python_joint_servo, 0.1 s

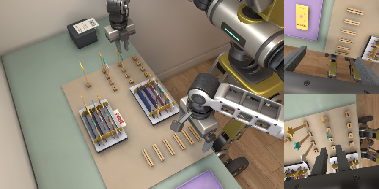R joints 118 62 -113 110 -77 87 -45, 409 -288 162, 0 0 -100, -100 1 0, 20. L joints 118 50 -102 109 -70 93 -124, 404 207 221, 0 0 -100, -2 -100 0, 110. Torso joints 379. Base. Camera 684 481 920, -24 -55 -80, -88 47 -6
right.servo_j([2.061, 1.089, -1.974, 1.920, -1.351, 1.525, -0.779])
right.gripper.move(0.020)
left.servo_j([2.059, 0.879, -1.780, 1.901, -1.226, 1.631, -2.158])
left.gripper.move(0.110)
torso.move(0.379)
base.move(0.000, 0.000, 0.000)

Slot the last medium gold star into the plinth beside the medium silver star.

right.servo_j([2.071, 1.162, -2.029, 1.865, -1.387, 1.520, -0.906])
left.servo_j([2.057, 0.879, -1.781, 1.902, -1.228, 1.629, -2.158])
torso.move(0.380)
